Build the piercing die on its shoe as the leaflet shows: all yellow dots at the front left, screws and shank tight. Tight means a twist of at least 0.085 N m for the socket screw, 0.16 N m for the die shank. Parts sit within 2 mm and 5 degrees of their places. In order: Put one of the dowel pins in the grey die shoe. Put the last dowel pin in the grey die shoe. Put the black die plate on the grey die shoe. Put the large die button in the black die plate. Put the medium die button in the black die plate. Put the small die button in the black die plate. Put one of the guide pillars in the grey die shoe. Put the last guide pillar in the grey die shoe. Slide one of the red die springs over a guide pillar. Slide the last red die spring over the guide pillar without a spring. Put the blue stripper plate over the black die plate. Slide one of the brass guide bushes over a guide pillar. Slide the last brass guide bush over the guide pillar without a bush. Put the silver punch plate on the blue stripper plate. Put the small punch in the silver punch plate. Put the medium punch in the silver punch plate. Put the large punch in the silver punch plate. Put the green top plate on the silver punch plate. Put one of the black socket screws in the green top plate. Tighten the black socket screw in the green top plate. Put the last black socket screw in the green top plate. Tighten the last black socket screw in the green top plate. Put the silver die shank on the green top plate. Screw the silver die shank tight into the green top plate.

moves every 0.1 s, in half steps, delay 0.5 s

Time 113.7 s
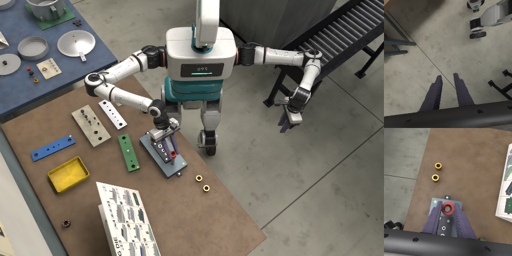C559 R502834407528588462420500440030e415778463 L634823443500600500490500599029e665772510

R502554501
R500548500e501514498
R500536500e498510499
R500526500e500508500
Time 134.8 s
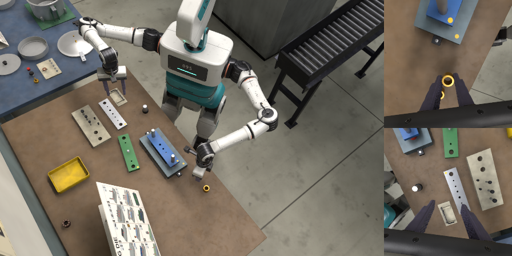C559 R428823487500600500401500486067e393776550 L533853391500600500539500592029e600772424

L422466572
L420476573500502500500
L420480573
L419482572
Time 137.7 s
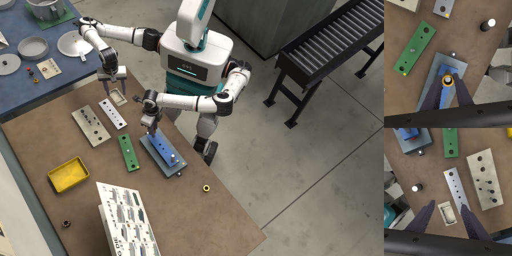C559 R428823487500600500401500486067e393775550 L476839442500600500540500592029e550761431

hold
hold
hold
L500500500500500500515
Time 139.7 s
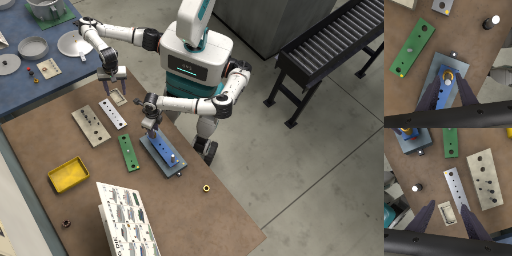C559 R428823487500600500401500486067e393775550 L477837441500600500540500592054e552759431

L573518429
L572526431
L572532431
L570536430e559520493
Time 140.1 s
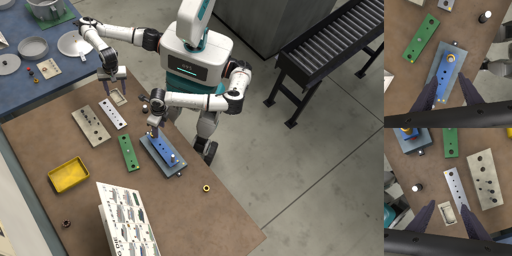C559 R428823487500600500401500486067e393776550 L488824431500600500540500592053e566755428

L569538431e557520496
L569536431e551522497
L571536432
L571534432
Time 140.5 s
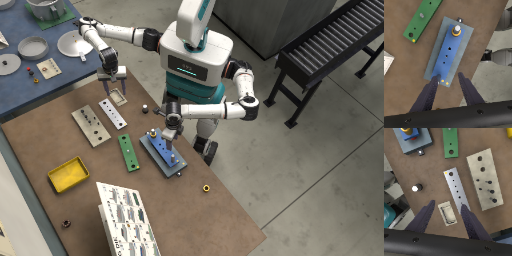C559 R428823487500600500401500486067e393776550 L504828416500600500540500592053e581760425

L571532432
L569534431
L567540435
L556548446
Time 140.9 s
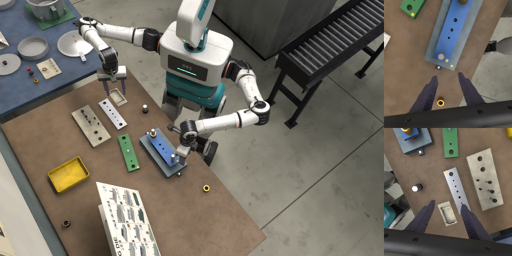C559 R428823487500600500401500486067e393776550 L520836401500600500540500592053e592765424

L541550460
L525544476
L514534488498498499500
L505518493
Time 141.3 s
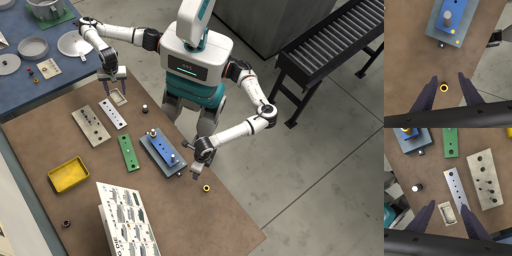C559 R428823487500600500401500486067e393776550 L535844386500600501540500592053e600771425

hold
hold
hold
hold
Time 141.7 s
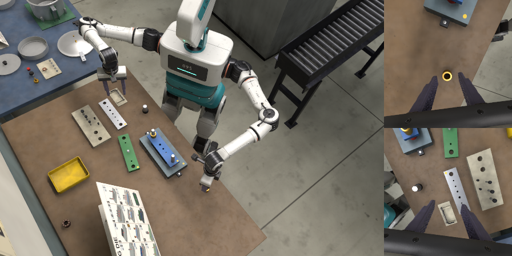C559 R428823487500600500401500486067e393776550 L543854379500600501540499592053e601776424

L501520498
L500540497e496508499
L498544499
L498534499
L502520501
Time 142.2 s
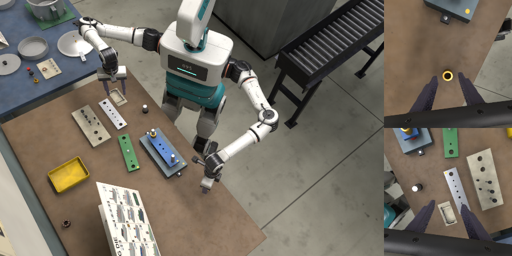C559 R428823487500600500401500486067e393776550 L543855378500600500539500592053e601776424

hold
L500500500
L500500500500500500464
hold
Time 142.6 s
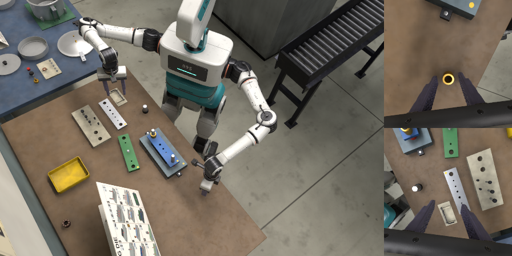C559 R428823487500600500401500486067e393776550 L543863378500600500539500592053e600778424

L500500500
hold
hold
hold
L500496500
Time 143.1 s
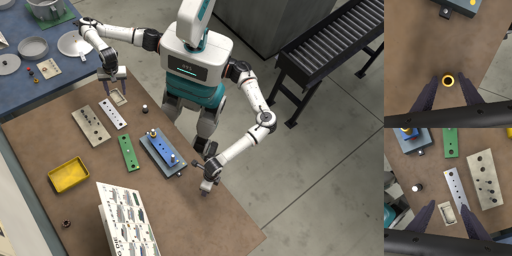C559 R428823487500600500401500486067e393776550 L543864378500600500539500592053e600779424

L500486500
L500476500
L499466502
L499464502
L500476500
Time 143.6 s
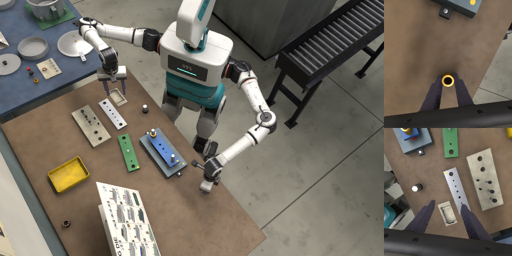C559 R428823487500600500401500486067e393776550 L543864378500600500539500592028e600779424

hold
hold
L492476504
L483450513
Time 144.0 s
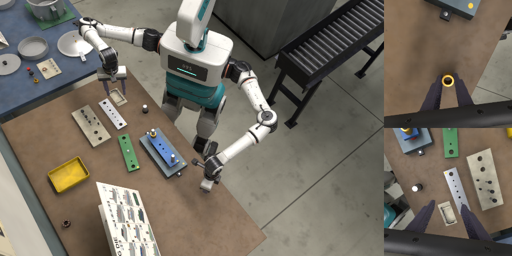C559 R428823487500600500401500486067e393776550 L543859378500600500539500592028e601777424

L469426522
L459416530
L444422541
L434438551
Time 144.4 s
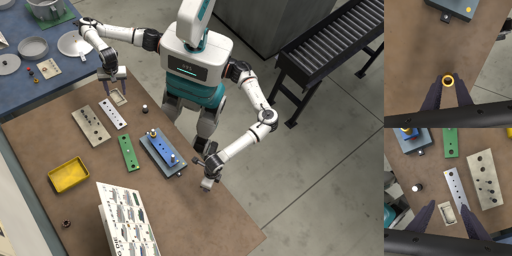C559 R428823487500600500401500486067e393776550 L543857378500600500539500592028e601775424

L424454558500502500500e458470500
L420466561e447470499
L417470561e443474501
L417474561e442480502
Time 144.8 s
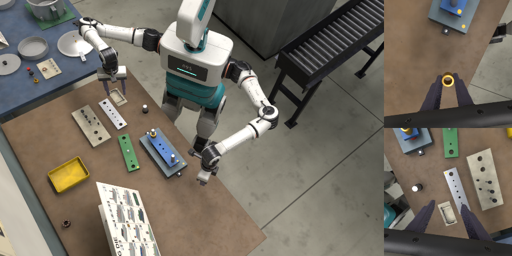C559 R428823487500600500401500486067e393776550 L537843382500600500539500592028e599770425

L426482555e446486503
L439492545e453492503
L459510530e472500502
L476522517
